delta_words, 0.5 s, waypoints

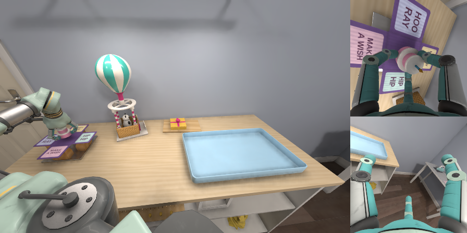R 533 213 -141, 41 13 90, 91 -2 -41, 142, tips 0 -82 147, 71 41 147, -71 41 147. L -592 391 489, -37 89 26, -73 -45 51, 49, tips 0 31 146, 29 -17 146, -28 -18 146. Base. Head 43 31. Camera 513, 0 52 86, 100 0 0

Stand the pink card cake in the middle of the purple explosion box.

R right 0 tipaway 0 L down 26 near 1 close 15t500494498i488505496m512505496 B500500500
